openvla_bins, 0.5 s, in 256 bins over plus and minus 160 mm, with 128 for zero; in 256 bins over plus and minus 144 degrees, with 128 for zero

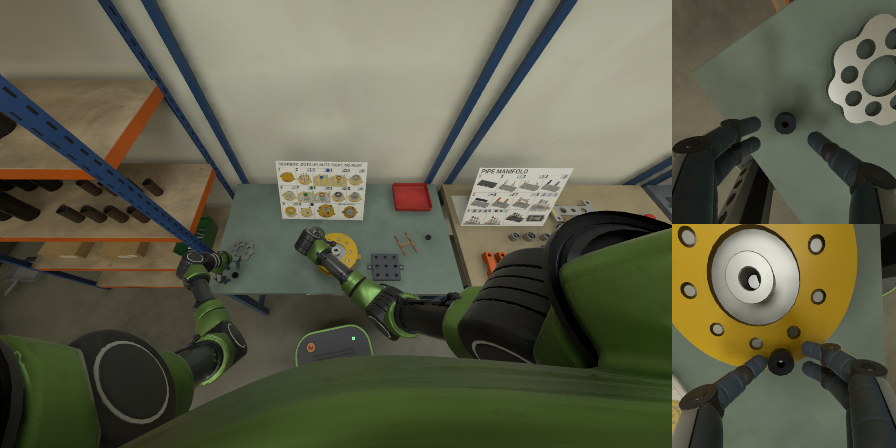R -81 117 992, -1 51 86, -21 84 -50, 35, tips 0 -27 146, 12 26 146, -12 26 146. L -456 213 980, -2 53 85, 56 -69 45, 48, tips 0 33 145, 12 -32 146, -12 -32 146. Base. Head -11 60. Camera 1828, 0 -50 -87

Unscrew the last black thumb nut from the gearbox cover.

127 128 129 128 156 177 71 128 128 128 128 128 128 128 128 128 128 128 128 128 128 128 98 128 128 128 128 128 128 128 128 128 128 128 128 128 128
